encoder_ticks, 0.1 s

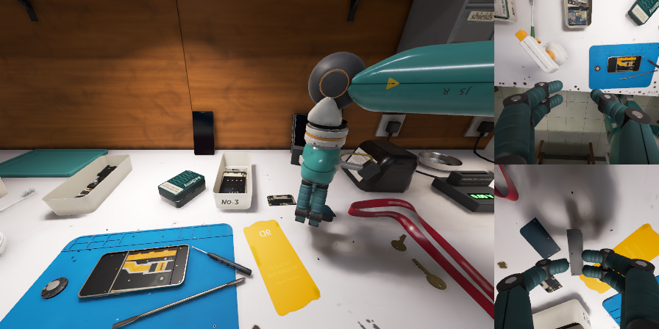R joints 68 42 -63 93 -111 87 86, 467 -124 792, -2 1 -100, -91 41 2, 16, tips 0 -19 130, 12 14 131, -12 14 131. L joints 78 102 -55 117 -73 91 -52, 372 385 1045, 0 0 -100, 1 -100 0, 39, tips 0 29 145, 12 -28 146, -12 -28 147. Torso joints 470. Base. Head -1 29. Camera 199 -1 1047, 88 -1 -48, -1 -100 0
2821,2521,1335,3101,787,3040,3026,16,0,-19,130,12,14,131,-12,14,131,2933,3203,1423,3374,1217,3087,1452,39,0,29,145,12,-28,146,-12,-28,147,470,0,0,2048,2041,2372

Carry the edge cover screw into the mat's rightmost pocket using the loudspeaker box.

2849,2493,1311,3089,795,3039,2884,12,0,-17,128,12,13,130,-12,13,130,2932,3203,1423,3374,1218,3087,1452,40,0,28,145,12,-28,147,-12,-27,146,470,0,0,2048,2041,2370
